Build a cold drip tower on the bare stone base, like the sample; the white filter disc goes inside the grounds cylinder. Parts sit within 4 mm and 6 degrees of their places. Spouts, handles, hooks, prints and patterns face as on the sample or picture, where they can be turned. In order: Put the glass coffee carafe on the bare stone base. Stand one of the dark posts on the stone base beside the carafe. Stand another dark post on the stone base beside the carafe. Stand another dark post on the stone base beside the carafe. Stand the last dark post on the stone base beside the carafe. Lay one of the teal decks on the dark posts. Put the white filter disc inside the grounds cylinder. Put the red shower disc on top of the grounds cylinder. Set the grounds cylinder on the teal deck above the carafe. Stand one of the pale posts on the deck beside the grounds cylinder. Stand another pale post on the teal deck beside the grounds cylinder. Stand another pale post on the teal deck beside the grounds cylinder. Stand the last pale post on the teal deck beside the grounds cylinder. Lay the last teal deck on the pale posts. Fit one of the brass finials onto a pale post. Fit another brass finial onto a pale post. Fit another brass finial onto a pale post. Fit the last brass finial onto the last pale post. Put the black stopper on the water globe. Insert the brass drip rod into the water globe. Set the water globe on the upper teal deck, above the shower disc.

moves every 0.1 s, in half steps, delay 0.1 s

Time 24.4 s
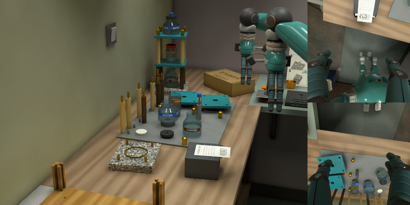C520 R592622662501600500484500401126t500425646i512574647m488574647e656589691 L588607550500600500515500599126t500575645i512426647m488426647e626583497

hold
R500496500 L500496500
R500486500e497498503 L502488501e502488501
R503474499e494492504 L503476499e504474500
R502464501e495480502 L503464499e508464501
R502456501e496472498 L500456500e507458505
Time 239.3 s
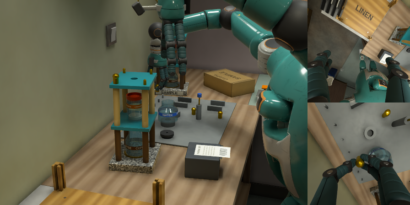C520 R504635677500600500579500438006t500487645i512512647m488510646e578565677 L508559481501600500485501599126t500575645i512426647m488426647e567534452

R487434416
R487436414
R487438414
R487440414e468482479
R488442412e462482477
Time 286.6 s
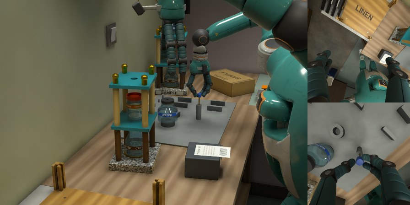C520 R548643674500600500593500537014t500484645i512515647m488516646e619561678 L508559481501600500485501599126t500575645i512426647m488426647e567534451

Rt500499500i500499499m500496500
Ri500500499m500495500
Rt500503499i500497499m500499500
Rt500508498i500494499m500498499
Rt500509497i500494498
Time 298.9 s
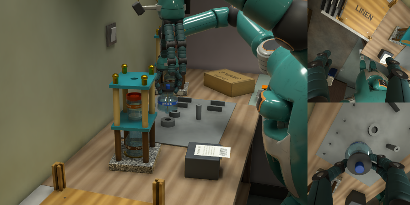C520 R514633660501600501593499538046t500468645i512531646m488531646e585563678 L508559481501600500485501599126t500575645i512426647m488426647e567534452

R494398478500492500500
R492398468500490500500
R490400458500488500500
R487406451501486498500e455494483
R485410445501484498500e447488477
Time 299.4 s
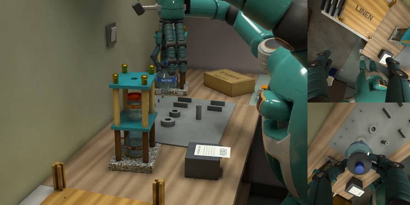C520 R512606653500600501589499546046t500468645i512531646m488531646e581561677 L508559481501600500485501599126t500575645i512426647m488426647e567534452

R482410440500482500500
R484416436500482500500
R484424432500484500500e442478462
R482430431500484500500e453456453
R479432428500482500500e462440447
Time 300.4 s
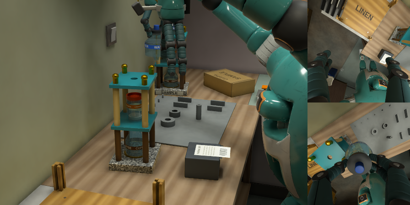C520 R501566615501600501568499573046t500468645i512531646m488531646e556542653 L508559481501600499485501599126t500575645i512426647m488426647e567534452

R475468402500478500500e476454415
R475482402500476500500e478460414
R478502416499480502500e482478436
R482526436499484502500e481496459
R488538462500490500500e487506484
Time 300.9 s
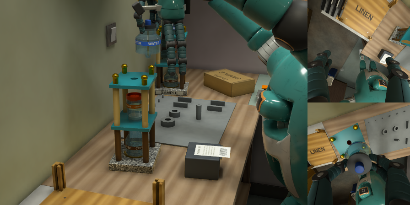C520 R494560590500600502552498585046t500468645i512531646m488531646e548531631 L508559481501600500485501599126t500575645i512426647m488426647e567534452

R493538482500494500500
R498524495
hold
hold
R501500498
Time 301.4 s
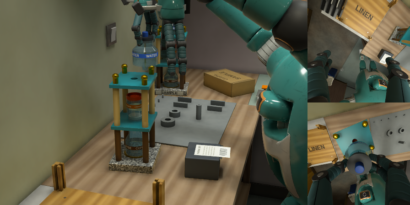C520 R492567584500600502547498588046t500468645i512531646m488531646e546533630 L508559481501600500485501599126t500575645i512426647m488426647e567534452

hold
R500500500
R488502503
R470506504
R459514504
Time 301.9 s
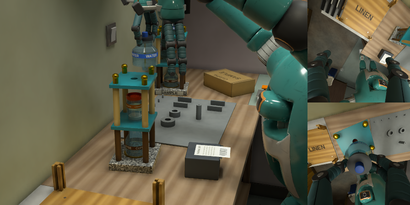C520 R491568584500600501548499588046t500468645i512531646m488531646e546533629 L508559481501600500485501599126t500575645i512426647m488426647e567534451

R457522503
R471526502500500500500
R487526501
R496522500
R497520501500500500500
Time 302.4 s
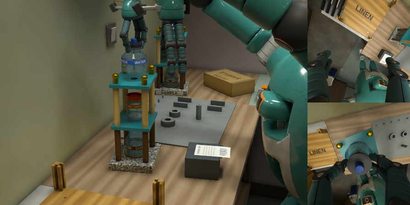C520 R483574585501600502548498588046t500468645i512531646m488531646e541537626 L508559481501600500485501599126t500575645i512426647m488426647e567534451

R500520500
R500518500
R500510500
hold
R502500501
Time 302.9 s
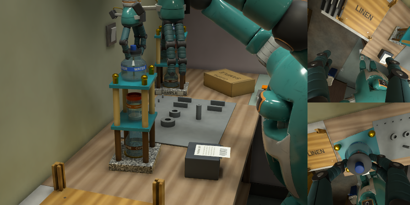C520 R483579585501600502548498588046t500468645i512531646m488531646e541538628 L508559481501600500485501599126t500575645i512426647m488426647e567534451

hold
R500500500
R500506500
R501516498
R500514500
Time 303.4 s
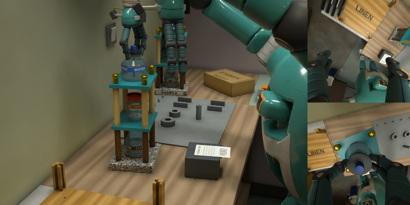C520 R483579585501600501548498588046t500468645i512531646m488531646e541539628 L508559481501600500485501599126t500575645i512426647m488426647e567534451

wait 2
R500502500
Rt500518496i500486497m500485497
Rt500506499i500495499m500495499
Rt500499500i500501500m500501500
Rt500498500i500502500m500502500
R498502499t500497500i500503500m500503500
Rt500497500i500504500m500504500
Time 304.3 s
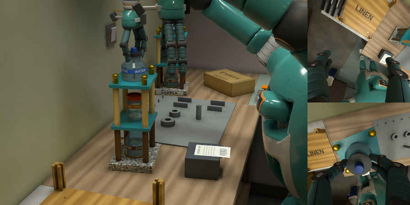C520 R483580585501600501548498588050t500466645i512532646m488533646e541539629 L508559481501600500485501599126t500575645i512426647m488426647e567534452

Rt500495500i500506500m500506500
Rm500504500
Ri500503500
hold
hold
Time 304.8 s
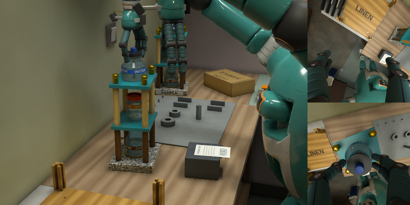C520 R483581585501600502548498588061t500461645i512538646m488538646e541539628 L508559481501600500485501599126t500575645i512426647m488426647e567534452

hold
R500482500
R500464500t500496500i500504500m500504500
R503454499t500492500i500508500m500508500
R502452501
R506452507
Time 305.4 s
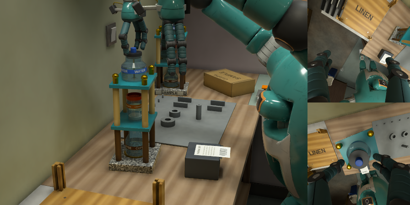C520 R483573585501600501548498588070t500456645i512543646m488543646e541537626 L508559481501600500485501599126t500575645i512426647m488426647e567534451

R512458518e513482499
R526468540e524484530
R541476561e535488559
R550492576
R554504580
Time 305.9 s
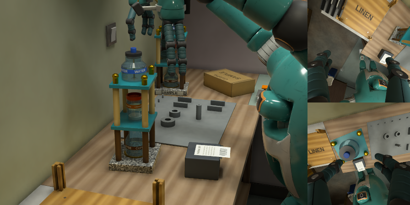C520 R490564595500600502548499588076t500453645i512546646m488546646e546533631 L508559481501600500485500599126t500575645i512426647m488426647e567534451

R552516575
R544526565
R529530543
R515530522
R506518507
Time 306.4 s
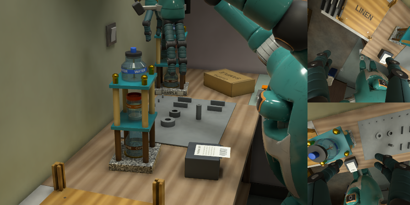C520 R501569611500600501548499588076t500453645i512546646m488546646e557538651 L508559481501600500485500599126t500575645i512426647m488426647e567534451

hold
R500500500
hold
hold
hold
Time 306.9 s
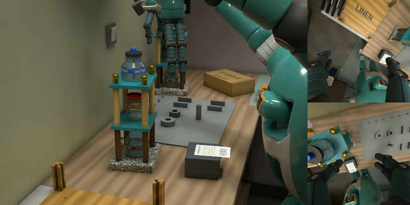C520 R502571612500600502548498588076t500453645i512546646m488546646e558539652 L508559481501600500485501599126t500575645i512426647m488426647e567534451

hold
hold
hold
hold
hold
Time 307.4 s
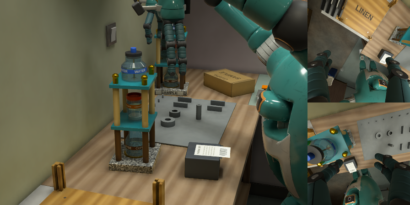C520 R501571612501600502548498588076t500453645i512546646m488546646e558539652 L508559481501600500485501599126t500575645i512426647m488426647e567534451

done
